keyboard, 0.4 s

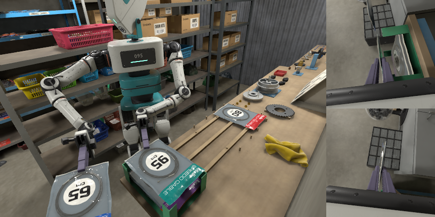R -321 485 429, 31 -1 -95, 0 100 -1, 10. L -102 503 549, 18 1 -98, -1 100 1, 10. Base. Camera 610, -3 50 87, 100 7 0

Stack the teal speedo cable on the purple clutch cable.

R> x10 L> d1 f16 s1 i1 j1 x10
